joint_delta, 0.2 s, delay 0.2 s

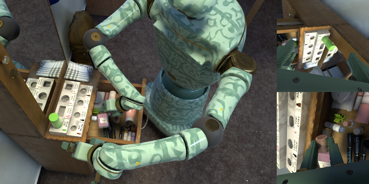R joints 104 1 -113 94 108 -131 79, 543 -71 146, 41 -54 -74, -77 22 -59, 21. L joints 117 21 -91 49 148 -83 -93, 740 97 358, 14 -60 -78, 59 -58 56, 110. Torso joints 130. Base. Camera 801 358 1133, -39 -35 -85, -75 65 8

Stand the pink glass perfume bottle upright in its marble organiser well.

R574440447487589413444491 L500500500500500500500501 B500500500
